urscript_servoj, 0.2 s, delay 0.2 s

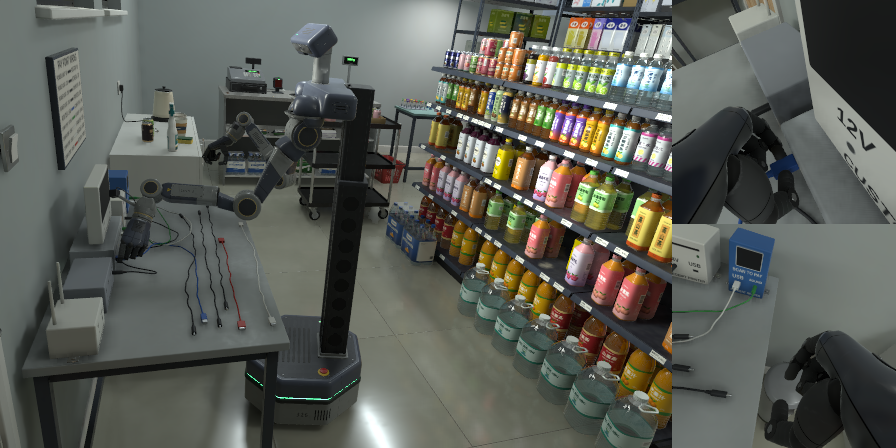R joints 23 18 9 112 31 -102 -11, 445 -272 157, 0 34 -94, 100 0 0, 13, tips 17 27 106, 17 67 107, 7 44 74, -10 40 66, -21 39 60. L joints 16 40 -14 53 -31 -78 105, 615 418 32, 35 7 -93, 18 -98 0, 3, tips 17 -34 107, 18 -59 109, 6 -45 63, -10 -43 56, -22 -42 51. Torso joints 613. Base. Camera 105 1787 752, -9 -92 -37, -99 6 10
servoj([0.3953, 0.3067, 0.1599, 1.9589, 0.5461, -1.7807, -0.1914]) # right
rq_move(221) # right
set_thumb([0.017, 0.027, 0.106]) # right
set_index([0.017, 0.067, 0.107]) # right
set_middle([0.007, 0.044, 0.074]) # right
set_ring([-0.010, 0.040, 0.066]) # right
set_little([-0.021, 0.039, 0.060]) # right
servoj([0.2846, 0.6912, -0.2376, 0.9320, -0.5446, -1.3615, 1.8411]) # left
rq_move(246) # left
set_thumb([0.017, -0.034, 0.107]) # left
set_index([0.018, -0.059, 0.109]) # left
set_middle([0.006, -0.045, 0.063]) # left
set_ring([-0.010, -0.043, 0.056]) # left
set_little([-0.022, -0.042, 0.051]) # left
set_torso([0.613])
set_base([0.000, 0.000, 0.0000])

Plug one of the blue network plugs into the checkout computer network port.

servoj([0.3977, 0.3031, 0.1622, 1.9654, 0.5495, -1.7839, -0.1928]) # right
rq_move(220) # right
set_middle([0.007, 0.044, 0.073]) # right
set_little([-0.021, 0.040, 0.060]) # right
servoj([0.2871, 0.6762, -0.2386, 0.9572, -0.5447, -1.3705, 1.8323]) # left
rq_move(255) # left
set_thumb([0.021, -0.059, 0.089]) # left
set_index([0.024, -0.034, 0.090]) # left
set_ring([-0.010, -0.044, 0.055]) # left
set_little([-0.021, -0.042, 0.051]) # left
